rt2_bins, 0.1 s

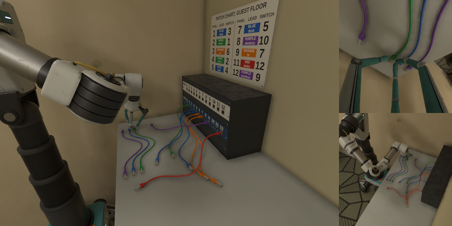R 385 155 846, -14 39 -91, -97 -23 6, 15, tips 0 -29 199, 6 3 200, -6 3 200. Base. Camera 395 -685 1262, 22 89 -40, 96 -27 -6

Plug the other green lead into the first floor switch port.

0 128 128 126 128 128 129 233 128 128 128 128 128 128 128 128 128 128 128 128
